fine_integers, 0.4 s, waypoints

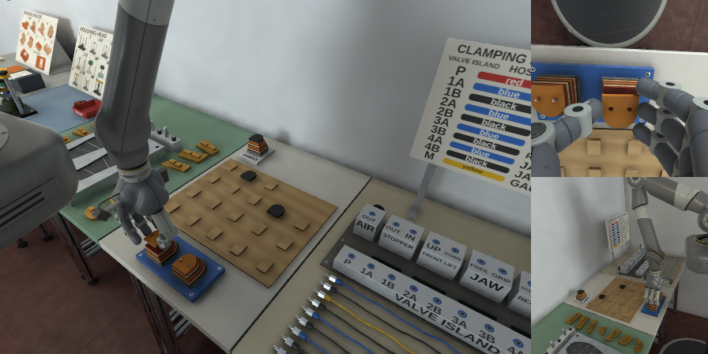R 310 6 894, 1 0 -100, 19 98 0, 39, tips 0 -31 175, 30 27 177, 0 31 178, -30 28 178. Base. Camera -42 -445 1451, 72 35 -60, 44 -90 1
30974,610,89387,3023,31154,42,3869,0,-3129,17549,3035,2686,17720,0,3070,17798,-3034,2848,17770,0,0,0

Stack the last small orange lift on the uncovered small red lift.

30927,624,89244,3106,31142,170,2378,0,-2871,17474,3034,2682,17713,0,2739,17702,-3034,2830,17771,-5,0,-1
